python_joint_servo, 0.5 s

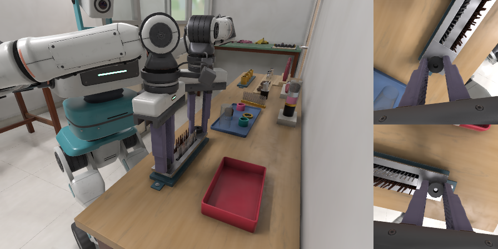R joints 102 18 -85 75 -81 101 32, 519 -82 46, 0 0 -100, 43 -90 0, 26. L joints 113 25 -98 91 -69 92 34, 459 88 46, 0 0 -100, -52 -85 0, 27. Torso joints 205. Base. Camera 813 -307 326, -63 63 -45, 70 72 2
right.servo_j([1.776, 0.321, -1.483, 1.303, -1.421, 1.763, 0.556])
right.gripper.move(0.026)
left.servo_j([1.969, 0.429, -1.708, 1.591, -1.209, 1.602, 0.595])
left.gripper.move(0.027)
torso.move(0.205)
base.move(0.000, 0.000, 0.000)

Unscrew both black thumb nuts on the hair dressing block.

right.servo_j([1.750, 0.314, -1.441, 1.304, -1.456, 1.795, -0.543])
right.gripper.move(0.000)
left.servo_j([2.065, 0.409, -1.839, 1.586, -1.117, 1.514, 1.657])
left.gripper.move(0.000)
